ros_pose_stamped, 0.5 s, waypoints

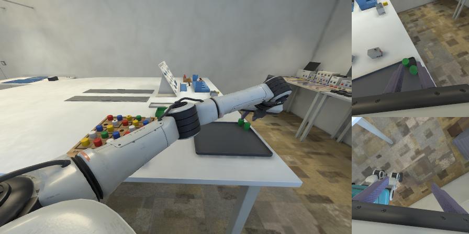R 328 -339 274, 0 0 -100, 0 -100 0, 128. L 778 205 83, 61 32 -72, 46 -89 0, 38. Base. Head 45 28. Camera 135 64 376, 63 62 -46, 70 -71 0
right_pose: {position: {x: 0.3278, y: -0.3393, z: 0.2745}, orientation: {x: 1.000, y: 0.000, z: 0.000, w: 0.000}}
right_gripper: {position: 0.1280}
left_pose: {position: {x: 0.7777, y: 0.2047, z: 0.0825}, orientation: {x: -0.901, y: -0.220, z: -0.364, w: 0.091}}
left_gripper: {position: 0.0379}
base: {forward: 0.0000, left: 0.0000, turn_left: 0.000}
head: {pan: 0.779, tilt: 0.483}

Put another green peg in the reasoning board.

right_pose: {position: {x: 0.3275, y: -0.3387, z: 0.2747}, orientation: {x: 1.000, y: 0.000, z: 0.000, w: 0.000}}
left_pose: {position: {x: 0.7873, y: 0.2025, z: 0.0758}, orientation: {x: -0.899, y: -0.217, z: -0.370, w: 0.089}}
